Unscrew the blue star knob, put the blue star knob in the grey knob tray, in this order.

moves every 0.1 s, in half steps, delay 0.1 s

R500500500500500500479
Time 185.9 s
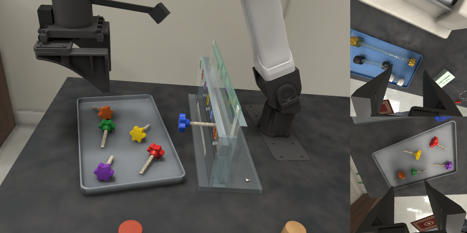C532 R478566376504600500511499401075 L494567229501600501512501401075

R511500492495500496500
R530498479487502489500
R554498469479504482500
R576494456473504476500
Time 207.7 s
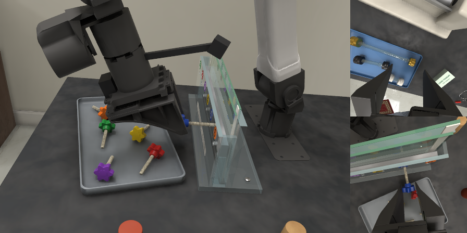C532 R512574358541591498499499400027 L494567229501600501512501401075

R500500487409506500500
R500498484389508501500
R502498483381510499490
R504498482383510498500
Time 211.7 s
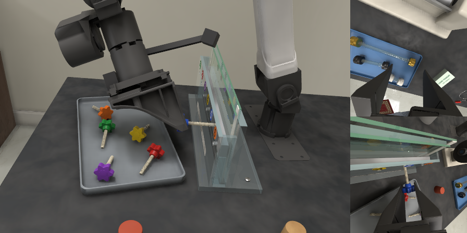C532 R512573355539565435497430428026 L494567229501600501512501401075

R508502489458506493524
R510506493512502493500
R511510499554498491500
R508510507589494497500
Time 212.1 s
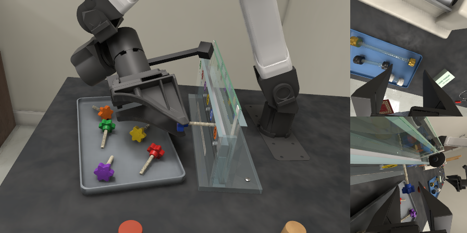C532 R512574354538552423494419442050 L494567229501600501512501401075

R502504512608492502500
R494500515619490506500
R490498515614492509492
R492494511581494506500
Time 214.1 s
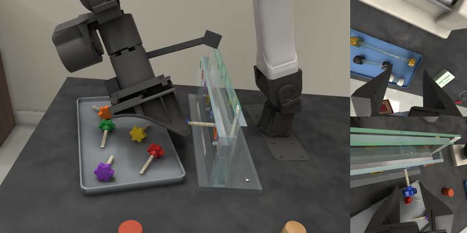C532 R513575357543587476497475403046 L494567229501600501512501401075

R498496505539496501476
R502500499487500498500
R502500492446504497500
R502500487410506499500
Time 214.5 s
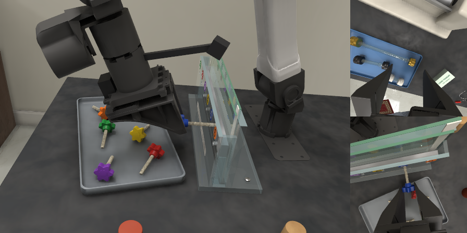C532 R512574357541591492499492400026 L494567229501600501512501401075

R503498485390508498500
R506498481380510497500
R508498482383510495500
R508500485415508494500
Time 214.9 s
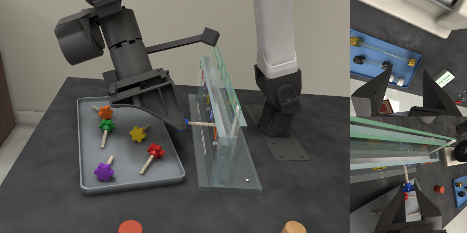C532 R511573355538565434497430429026 L494567229501600501512501401075

R509504488462504493524
R514508492514500492500
R512512498554496491500
R504510507589494500500
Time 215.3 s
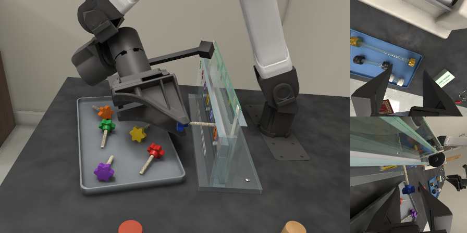C532 R512574354539551423493419442050 L494567229501600501512501401075

R496504514609492504500
R490498515617490509500
R490498515613490507492
R494496510581494506500
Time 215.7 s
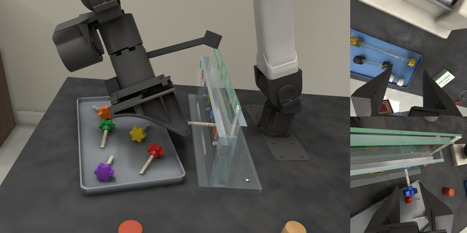C532 R513575357542587476497474403050 L494567229501600501512501401075

R498496505539498501475
R501498497486500499500
R502498492446502497500
R502498487410506499500
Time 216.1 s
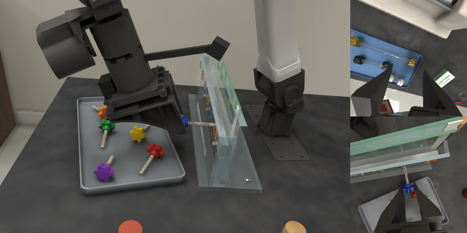C532 R512575357541591492499491400026 L494567229501600501512501401075

R503496485390508498500
R505496484378510498500
R505496484382510496500
R507498487417508495500
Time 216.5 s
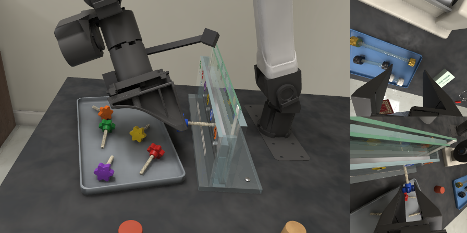C532 R511573355538565434497429429026 L494567229501600501512501401075

R509504491462506493524
R511508496514500492500
R510512501555496493500
R507512508590492499500
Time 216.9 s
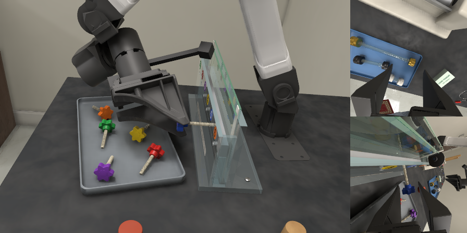C532 R512574355538551423493418442050 L494567229501600501512501401075

R500504512609492504500
R492500514617492507500
R488498516616492508492
R492494511582492508500
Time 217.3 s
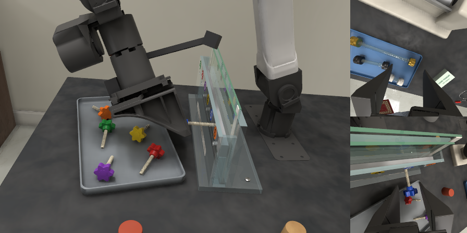C532 R513576357542587475497474403050 L494567229501600501512501401075

R497496506540496503474
R501500497487500498500
R502500492445504496500
R502498487409506497500
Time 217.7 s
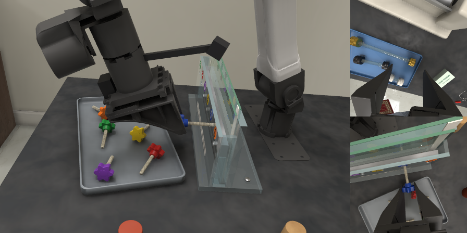C532 R512575357541591492499492400026 L494567229501600501512501401075

R503498485390508498500
R504496482378510498500
R507496483383510498500
R508500485416510496500
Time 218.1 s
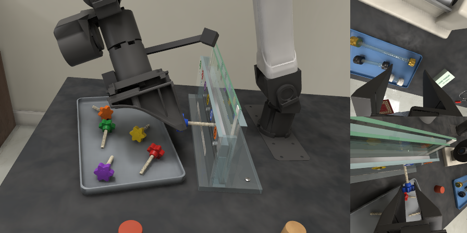C532 R511573355538565434497430429026 L494567229501600501512501401075

R509504488460506494524
R512508493514498492500
R513510500554496491500
R508510507588494495500
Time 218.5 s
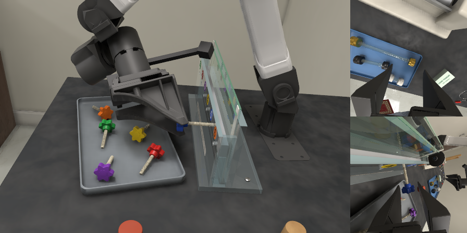C532 R512573354538552423494419442050 L494567229501600501512501401075

R502504512610492502500
R494500515619490506500
R490498515614490509492
R492496511583494507500
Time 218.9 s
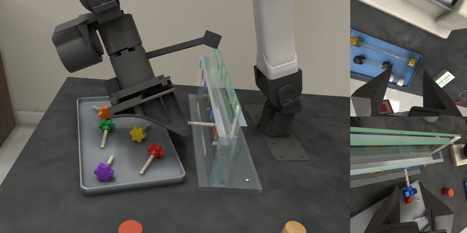C532 R513575357543587476497474403048 L494567229501600501512501401075

R498498505545496503500
R501500502
hold
hold
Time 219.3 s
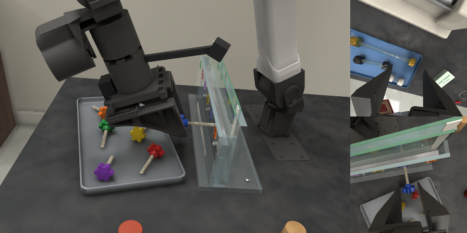C532 R512575358541591502500502400042 L494567229501600501512501401075

R499500498
R499500498497502499476
R497500495472504499500
R497500490440504499500
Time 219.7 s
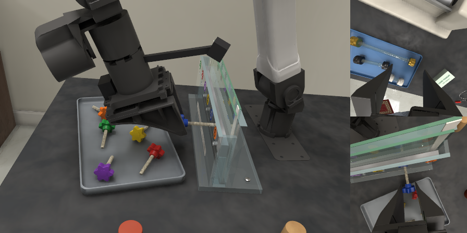C532 R512575358541591497499497400026 L494567229501600501512501401075

R500498487407506501500
R500498484386510500500
R501496481379510500500
R504498482383512498490
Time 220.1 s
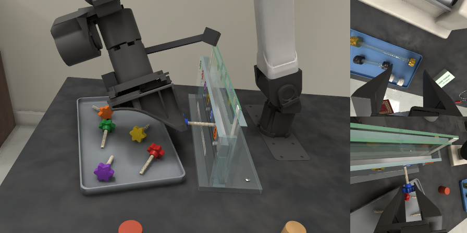C532 R512573356539570441497437423026 L494567229501600501512501401075

R504500486417510495500
R506504490460506494524
R508508493514500492500
R510512497553498492500
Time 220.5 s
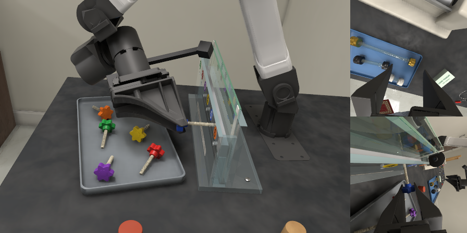C532 R511573355537549421495416446048 L494567229501600501512501401075

R507510505589494497500
R502504512610492502500
R494500515617492507500
R490498515614492509492
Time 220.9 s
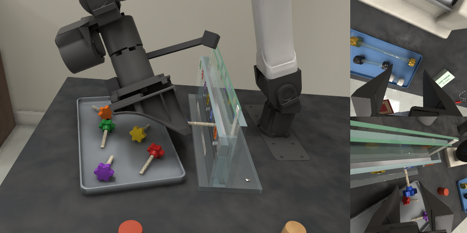C532 R513575356543584467496466406050 L494567229501600501512501401075

R492494511581494506500
R497496506538496502476
R502500499487500498500
R502500492446504497500
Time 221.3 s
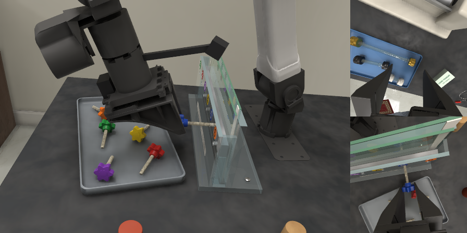C532 R512575358541591496499496400026 L494567229501600501512501401075

R502498487410506499500
R505498484388508499500
R506496481378510498490
R508496482383510495500
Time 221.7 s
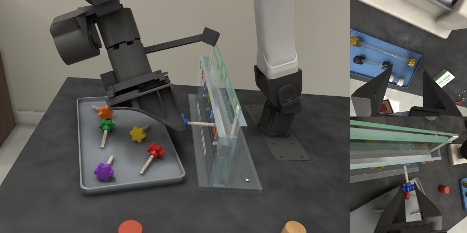C532 R511573356538571441497437423026 L494567229501600501512501401075

R508500485417508495500
R510504490459504492524
R514508492513500491500
R514512497554496491500
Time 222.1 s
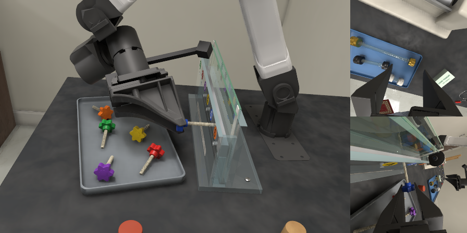C532 R511573355537548421495416446049 L494567229501600501512501401075

R512512505591494496500
R505504513608492502500
R496500518619492506500
R488496516614490509492
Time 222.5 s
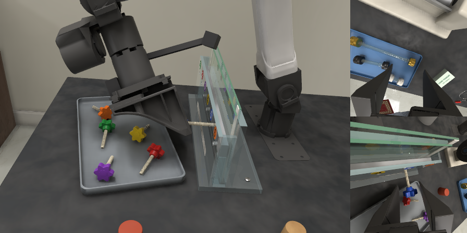C532 R513575356543584467496466406050 L494567229501600501512501401075

R492494511581494506500
R497496504539496501476
R501500497487502498500
R501500493446504497500
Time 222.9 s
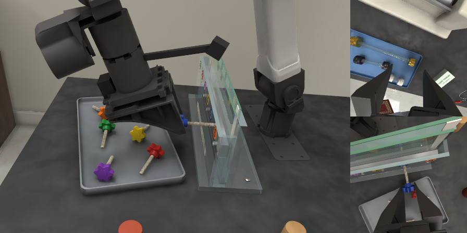C532 R512575358541591496499496400026 L494567229501600501512501401075

R502498487410506499500
R502498483388508499500
R506498481378510498500
R507498480383510498500
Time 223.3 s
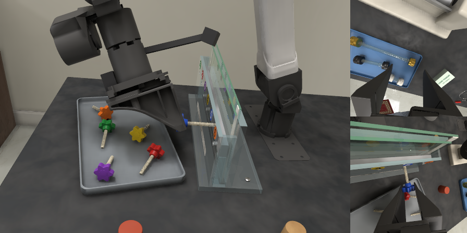C532 R511573356539571441497437423026 L494567229501600501512501401075

R508500485417508495500
R509504488462504493524
R514508492513500491500
R514512497553496492500
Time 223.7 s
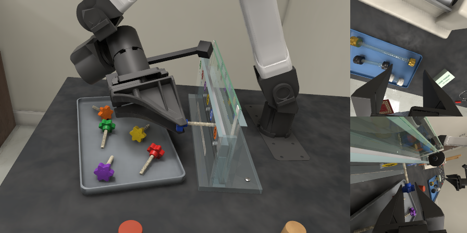C532 R512573354537549421494416446050 L494567229501600501512501401075

R506510506588492498500
R499504514609492504500
R491500516618490508500
R490498515614490509492
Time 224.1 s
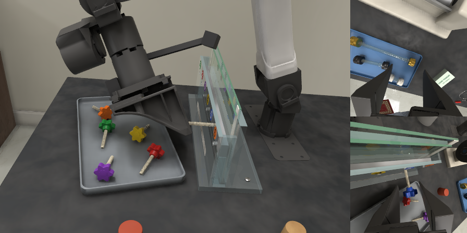C532 R513575356543584468496466406050 L494567229501600501512501401075

R493494508581494506500
R497496504540498503472
R501500497488500500500
R501500490444502498500
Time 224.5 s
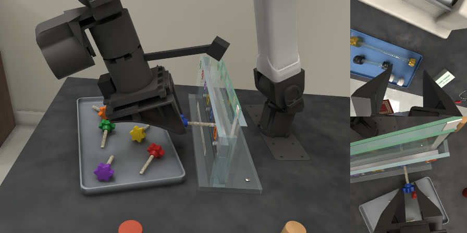C532 R512575358541591496499497400026 L494567229501600501512501401075

R501498486408506498500
R502498483388508499500
R503496480380510497500
R506496481382510496500
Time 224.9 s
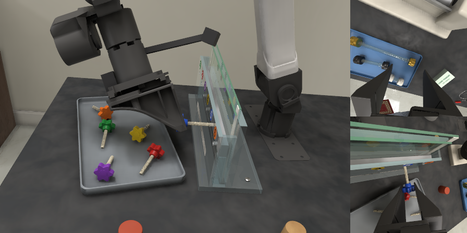C532 R511574356539571441497437422026 L494567229501600501512501401075

R506500485416510496500
R509504488460506494524
R511508492514500492500
R511510499554496491500
